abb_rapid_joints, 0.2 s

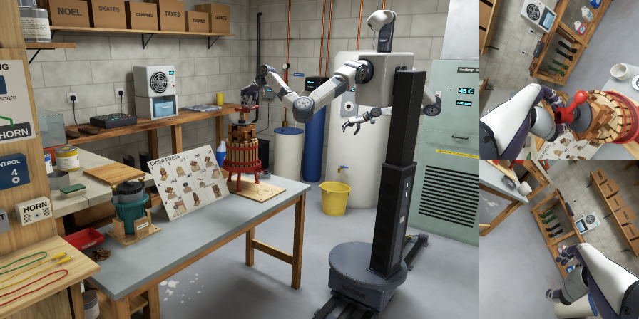R joints -32 43 -1 121 36 -26 -24, 400 -294 232, 41 -9 -91, 73 63 27, 60, tips 15 9 125, 24 84 126, 6 84 125, -10 40 66, -21 40 59. L joints 13 59 11 106 45 -84 -5, 513 533 470, 1 33 -94, -100 6 1, 28, tips 15 -25 124, 23 -68 125, 6 -68 125, -10 -43 56, -22 -42 51. Torso joints 889. Base. Camera -965 1800 781, 74 -60 -30, -63 -77 0
T_ROB_R: MoveAbsJ [-32.2,43.0,-0.6,120.8,36.5,-25.8,-24.3], vmax, fine, tool0;
T_ROB_R: g_MoveTo 60.0;
T_ROB_R: Set_thumb [15.4,9.3,124.7];
T_ROB_R: Set_index [23.5,84.2,125.8];
T_ROB_R: Set_middle [6.4,84.4,125.2];
T_ROB_R: Set_ring [-9.9,39.8,65.8];
T_ROB_R: Set_little [-21.0,39.5,59.4];
T_ROB_L: MoveAbsJ [13.1,58.7,11.0,106.2,44.8,-84.3,-5.0], vmax, fine, tool0;
T_ROB_L: g_MoveTo 28.3;
T_ROB_L: Set_thumb [15.0,-24.9,124.1];
T_ROB_L: Set_index [23.5,-67.9,125.2];
T_ROB_L: Set_middle [6.4,-68.5,125.1];
T_ROB_L: Set_ring [-10.5,-42.6,55.6];
T_ROB_L: Set_little [-22.0,-41.7,51.0];
Set_torso [889.5];
Set_base [0.0,0.0,0.0];

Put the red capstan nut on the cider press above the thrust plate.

T_ROB_R: MoveAbsJ [-32.5,43.2,-0.5,120.8,36.6,-25.5,-24.3], vmax, fine, tool0;
T_ROB_R: g_MoveTo 59.6;
T_ROB_R: Set_thumb [15.5,9.4,124.7];
T_ROB_R: Set_index [23.5,84.3,125.8];
T_ROB_R: Set_middle [6.4,83.9,125.1];
T_ROB_R: Set_ring [-10.0,39.8,65.7];
T_ROB_R: Set_little [-20.7,39.5,59.6];
T_ROB_L: MoveAbsJ [16.3,58.5,7.9,101.0,44.5,-81.0,-8.0], vmax, fine, tool0;
T_ROB_L: g_MoveTo 13.6;
T_ROB_L: Set_thumb [16.5,-47.6,117.2];
T_ROB_L: Set_index [22.0,-57.5,122.3];
T_ROB_L: Set_middle [5.7,-58.1,121.2];
T_ROB_L: Set_ring [-10.7,-42.7,55.5];
T_ROB_L: Set_little [-21.3,-40.9,51.4];
Set_base [0.0,0.1,0.0];
